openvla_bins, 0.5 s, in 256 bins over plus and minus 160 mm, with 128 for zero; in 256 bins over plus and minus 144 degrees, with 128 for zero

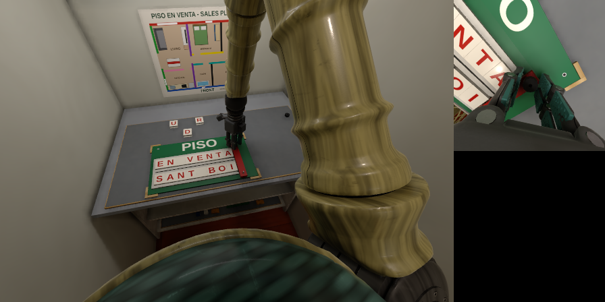R 35 -42 839, 1 67 74, 66 -56 50, 33. Head -25 48. Camera 649, 0 -67 -74

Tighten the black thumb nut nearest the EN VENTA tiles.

129 128 128 128 91 87 75 128 128
